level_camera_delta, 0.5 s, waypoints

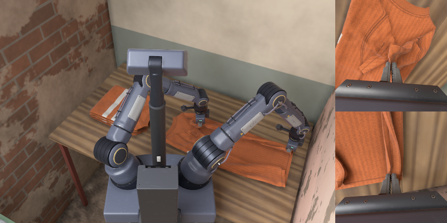R 632 1294 1000, 7 99 13, 45 -14 88, 3. L 175 1250 1144, 7 99 13, 8 -14 99, 4. Base. Camera 1340, 0 71 70, 100 0 0

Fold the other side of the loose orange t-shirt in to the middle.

R495510489512500494497 L486536472510487492496 B500500500
